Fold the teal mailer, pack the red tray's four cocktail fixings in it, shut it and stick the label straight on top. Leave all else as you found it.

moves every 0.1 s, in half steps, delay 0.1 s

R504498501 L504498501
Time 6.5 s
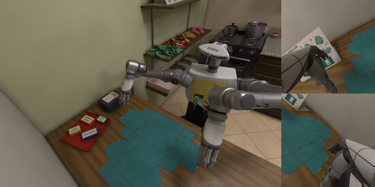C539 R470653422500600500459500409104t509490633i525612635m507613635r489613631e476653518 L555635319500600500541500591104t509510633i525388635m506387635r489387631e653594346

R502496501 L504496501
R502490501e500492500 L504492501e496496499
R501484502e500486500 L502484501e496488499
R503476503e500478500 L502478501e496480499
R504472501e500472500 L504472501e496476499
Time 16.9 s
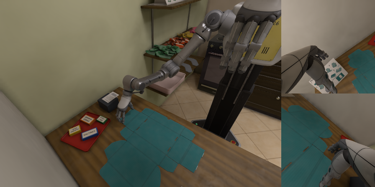C539 R467667400506599509442511419104t509490633i525612635m506613635r489613631e548621466 L556535326500600500565500576104t509510633i525388635m506387635r489387631e658494324

hold
hold
hold
hold
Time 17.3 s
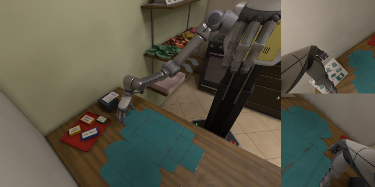C539 R467668400506599509442511419104t509490633i525612635m506613635r489613631e548621466 L556535326500600500565500576104t509510633i525388635m506387635r489387631e658494324

L503504503504498501500
L499516510512496503500
L489534522521492506500
L480550532533488508500e480536490
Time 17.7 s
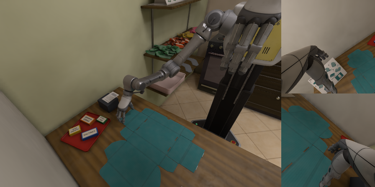C539 R467667400506599509442511419104t509490633i525612635m506613635r489613631e548621466 L555538327499600505564497577104t509510633i525388635m506387635r489387631e657497323

L473564542543482509500e476544489
L469572554555476510500e475556484
L466580565566470509500e472572481
L464584571577460508500e468586480
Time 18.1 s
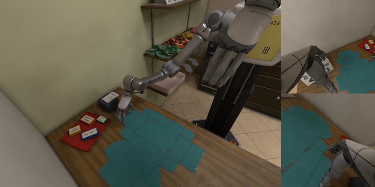C539 R466668400506599509442511419104t509490633i525612635m506613635r489613631e548621466 L548551338490593536554474580104t509510633i525388635m506387635r489387631e652507320

L459586575587450503500e468598482
L455584574597440497500e472610483
L452584569605432490500e475620486
L451582560612422481500e480630490
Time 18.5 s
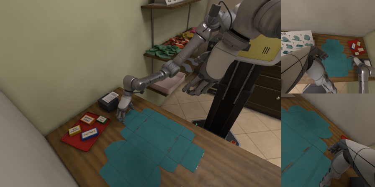C539 R467668400506599509442511419104t509490633i525612635m506613635r489613631e548622466 L538567355467556576525427564104t509510633i525388635m506387635r489387631e647527316

L449582545619414471500e481642494
L448588528627408459500e488648505
L448598507632404450500e496652513
L449604489634400444500e500648521
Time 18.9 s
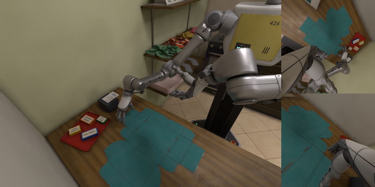C539 R467668400506599509442511419104t509490633i525612635m506613635r489613631e548621466 L524583363426503567485402488104t509510633i525388635m506387635r489387631e645555317

L452612471633396439500e510642528
L461624457633392437500e511634534
L476640449632390435500e516622538
L498662451633390433500e518616543
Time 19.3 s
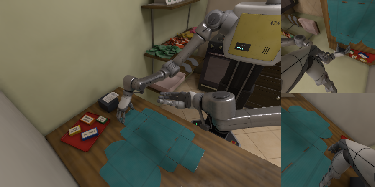C539 R467668400506599509442511419104t509490633i525612635m506613635r489613631e548622466 L513607354401510500496464407104t509510633i525388635m506387635r489387631e647581322

L520680460633390433500
L538680470625390437500
L545654474608394447500
L543606473583402458500e509568553
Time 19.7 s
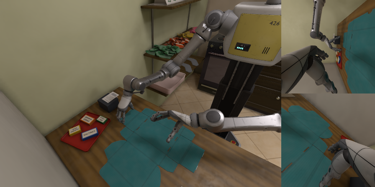C539 R467668400506599509442511419104t509490633i525612635m506613635r489613631e548622466 L518645344435570470566532432104t509510633i525388635m506387635r489387631e652601332

L536562463562410468500
L535532452547416474500
L540520451538424476500
L546516457533430479500e493530538
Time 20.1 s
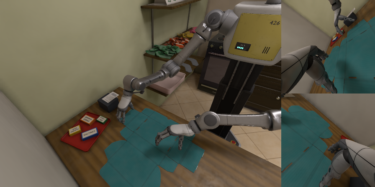C539 R467668400506599509442511419104t509490633i525612635m506613635r489613631e548621466 L527659336471593477595530499104t509510633i525388635m506387635r489387631e653610340

L553518463530434478500e495528538
L558518473527440479500e494526536
L556516479525446480500e493518529
L554516487522454482500e494516527
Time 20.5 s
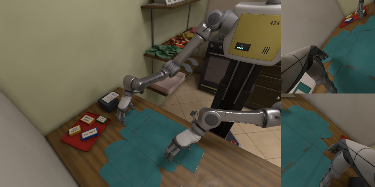C539 R467668400506599509442511419104t509490633i525612635m506613635r489613631e548621466 L538664331493599491588510546104t509510633i525388635m506387635r489387631e653616347

L551514490518462482500e493510523
L543510494515468484500e492506519
L537506496512474487500e492504514
L527504500509482492500
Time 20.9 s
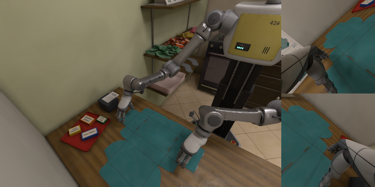C539 R467668400506599509442511419104t509490633i525612635m506613635r489613631e548621466 L547667329505600505574493567104t509510633i525388635m506387635r489387631e653618351

L516500501504490495500
L508498500
hold
L502498499
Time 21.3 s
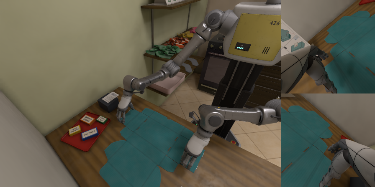C539 R467668400506599509442511419104t509490633i525612635m506613635r489613631e548621466 L550668330508599508569489572104t509510633i525388635m506387635r489387631e653619352

hold
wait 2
L504496501
L506494500
L506496500
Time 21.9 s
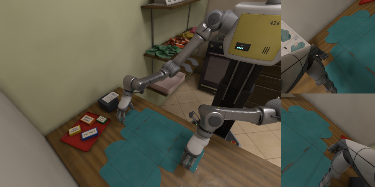C539 R467668400506599509442511419104t509490633i525612635m506613635r489613631e548621466 L550667330508599508569489572104t509510633i525388635m506387635r489387631e653619351

hold
hold
hold
R504494501 L502494501
R504482501e497482495 L504484501e493482502
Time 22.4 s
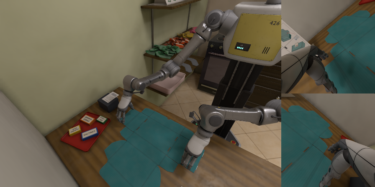C539 R467667400506599509442511419104t509490633i525612635m506613635r489613631e548621466 L550667330508599508569489572104t509510633i525388635m506387635r489387631e653619351

R504468501e496466493 L504470501e495468503
R502462501e496458493 L504462501e495460503
R504470499e496466493 L504470501e494468500
hold
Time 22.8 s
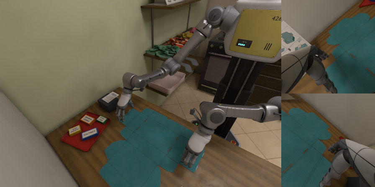C539 R467661400506599509442511419104t509490633i525612635m506613635r489613631e548615466 L551661330508599508569489572104t509510633i525388635m506387635r489387631e653613352

L502496499
R502498501 L502498499
hold
hold
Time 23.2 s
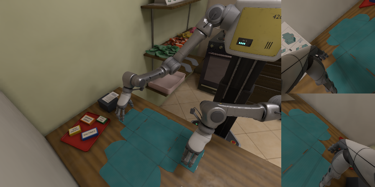C539 R466661399506599509442511419104t509490633i525612635m506613635r489613631e548615466 L550661329508599508569489572104t509510633i525388635m506387635r489387631e653613351

R504520501 L501522502
R504542501 L501546502
R504538501 L501538502
L502514501499500502500
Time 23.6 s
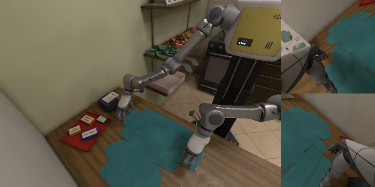C539 R467667400507599509442511419104t509490633i525612635m506613635r489613631e549615466 L550667330508599508569489572104t509510633i525388635m506387635r489387631e653613353

hold
hold
hold
hold
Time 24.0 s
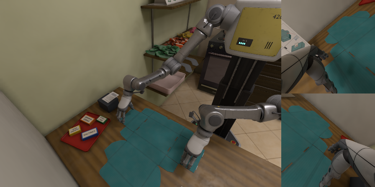C539 R467667400506599509442511419104t509490633i525612635m506613635r489613631e549616466 L550667330507599508569490572104t509510633i525388635m506387635r489387631e653614353

R502528501 L504528501
R504554499 L504556501
R506562502 L504562501
R504544501499500502500 L502546501
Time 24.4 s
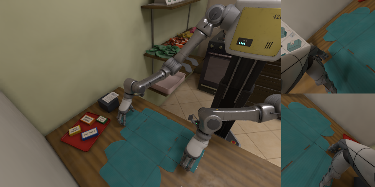C539 R467676400507599509442511419104t509490633i525612635m506613635r489613631e550616464 L550676330507599508569489572104t509510633i525388635m506387635r489387631e652615356

R504522501 L504524499
R506514502
L504514499
Rm500500501
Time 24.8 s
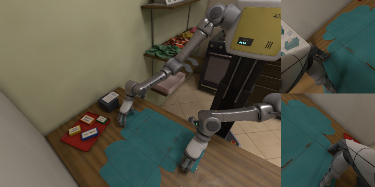C539 R467678400504600507442508419104t509490633i525613635m507612634r489613631e550616464 L550678330505600505569492572104t509510633i525388635m507387634r489387631e652615357

R505512504 L506512502m500500502
R521510519 L520512518
R539508539 L537510538
R553506553m500497502 L552508555e546530507
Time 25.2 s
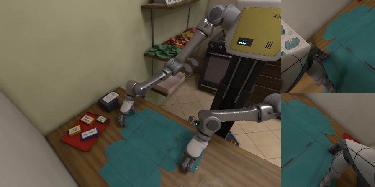C539 R469678402504600507442508419104t509490633i525614634m506619634r489613631e553619468 L553678333505600505569493572104t509510633i525387635m506378633r489387631e656618358

R560504564i500498501m500493503 L560506564m501511503
R564504567m500491503 L564504567m500513504
R564502565i500498501m500489503 L562504566m500515504
R562502564m500489502 L560504566m500514503
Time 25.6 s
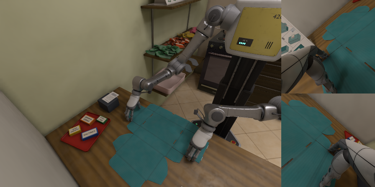C539 R481678415504600507441508419104t509490633i525611635m506617635r489613631e563626482 L564677346505600505569493572104t509510633i525387635m507383635r489387631e668625362

R560502564i500501500m500490501 L560504566m500513502
R560502564m500492501 L560502566m500512501e546522522
R561500562 L558502563
R556500558i501501500e547510545 L552502555
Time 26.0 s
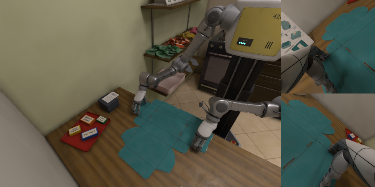C539 R492677427504600507442508419104t509490633i524611635m506610636r489613631e574629495 L575677359505600506569492572104t509510633i525388635m506392636r489387631e678630367

R548498550m501497500 L545500547m500504500
R531500530 L527500527m500502500
Ri500501500m501499500 Lm500501500
R504500501m500500499 Lm500498500
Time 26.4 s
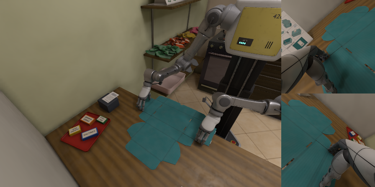C539 R498677434505600508442509419104t509490633i525613635m507609636r489613631e580630501 L580677365506600507569491572103t509510633i525388635m506394636r489387631e683632370

Rm500501500 L502502501m500497500
R504494501 L502498501m500495500
R508474502501498498500m500502500 L502476494500504500500m500494500
R513456504500494500500m500502500 L498454485500508500500m501494500
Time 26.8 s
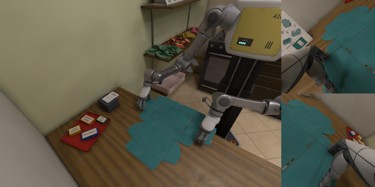C539 R499676434506599508442510419104t509490633i525611635m507610636r489613631e580630501 L580676364507600507570490571104t509510633i525388635m506390636r489387631e682632370

R530456513498484499500m500502500 L499452475499518504500m500497499
R551468526498474501500 L501464467500526506500
R570486538496466501500 L504480459499534510500e528478435
R579498544496460501500 L504488457499536510500
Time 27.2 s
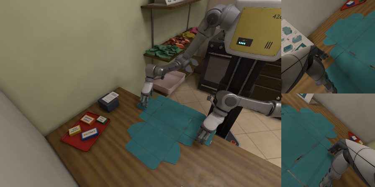C539 R507669438504600507456508411104t509490633i525611635m507612636r489613631e583628511 L579668358504600505581494559104t509510633i525388635m506387635r489387631e685629360

R580504547496460499500 L505494456497538512500
R580506547496460499500e533474572 L503496455497540512500
R582506547494460498500e536472569 L504496453498540512500
R582506547494460498500e532468568 L505496454498538512500
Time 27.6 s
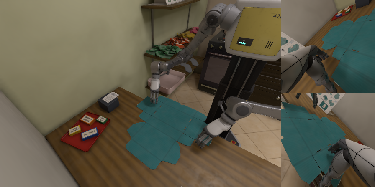C539 R523671448501600505483505402104t509490633i525611635m507612636r489613631e590623527 L579668349498600503594501534104t509510633i525388635m506387635r489387631e692623347

R580504547496460501500e528464567 L505496454498538512500
R580506547496458501500e527462562 L505496456498540512500
R580504547496460499500e525460557 L504494453499540510500
R575504543496462499500e523462551 L505496454497538510500
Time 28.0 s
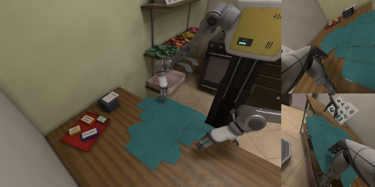C539 R539672457499600502511502401104t509490633i525611635m507612636r489613631e596615540 L580667340491600503599508506104t509510633i525388635m506387635r489387631e697614334

R561504535496470499500 L504496453497538510500
R543504525496480499500 L505498456499538510500
R523502513499490498500 L504496457499536510500
R509500505 L505496464500530508500
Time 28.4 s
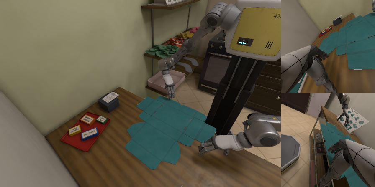C539 R548672462500600500526500404104t509490633i525611635m507612636r489613631e600610546 L580667331485599504597515480104t509510633i525388635m506387635r489387631e696599320

L502496478500518506500
R501498502500500500500
hold
hold
